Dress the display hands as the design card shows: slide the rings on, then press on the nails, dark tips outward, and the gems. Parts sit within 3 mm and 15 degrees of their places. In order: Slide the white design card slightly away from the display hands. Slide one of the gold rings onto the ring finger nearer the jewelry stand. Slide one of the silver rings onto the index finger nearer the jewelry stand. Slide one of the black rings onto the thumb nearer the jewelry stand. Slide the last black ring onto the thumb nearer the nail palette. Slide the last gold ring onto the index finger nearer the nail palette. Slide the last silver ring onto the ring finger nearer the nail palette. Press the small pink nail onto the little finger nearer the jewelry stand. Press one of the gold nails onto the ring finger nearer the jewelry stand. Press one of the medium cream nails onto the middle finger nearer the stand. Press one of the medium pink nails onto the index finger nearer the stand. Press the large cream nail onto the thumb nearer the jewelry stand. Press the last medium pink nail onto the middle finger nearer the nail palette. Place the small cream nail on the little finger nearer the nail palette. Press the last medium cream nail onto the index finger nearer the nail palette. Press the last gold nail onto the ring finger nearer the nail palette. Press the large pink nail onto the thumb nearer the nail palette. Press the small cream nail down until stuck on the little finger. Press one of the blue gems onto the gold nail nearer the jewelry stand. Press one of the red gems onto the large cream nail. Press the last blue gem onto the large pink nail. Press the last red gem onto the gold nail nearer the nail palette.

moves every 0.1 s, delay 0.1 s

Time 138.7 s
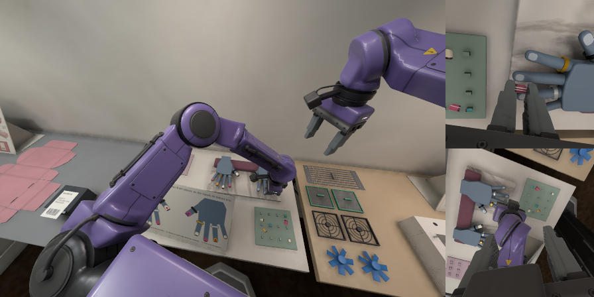C547 R565574323500600499537500407060e597527246 L551658331502599513517486598014e483552315

hold
hold
L498504500
L496508500501500500500
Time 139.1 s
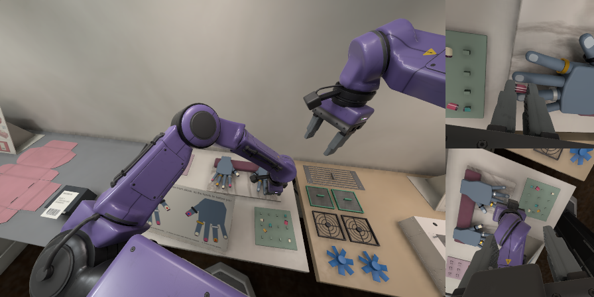C547 R565574323500600499537499407060e597527246 L551658331502599513515487598014e483553315

L495511500
L496511499
L498508499
L499506500
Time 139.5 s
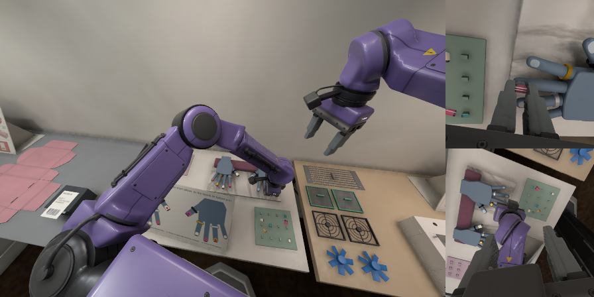C547 R565574323500600499537500407060e597527246 L549661331502599514515486598014e484554315

L500503500
hold
hold
L500500500500500500510
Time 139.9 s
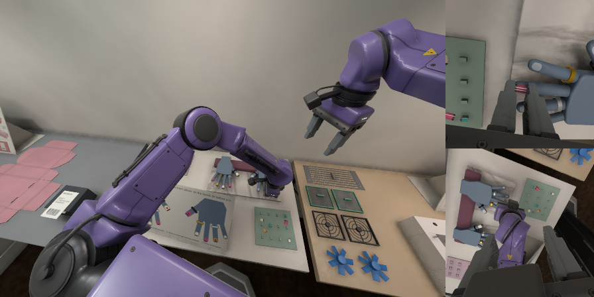C547 R565574323500600499537500407060e597527246 L549663331502599514515486598014e484554315

L500500500500500500505
hold
hold
L500499500
L500496500
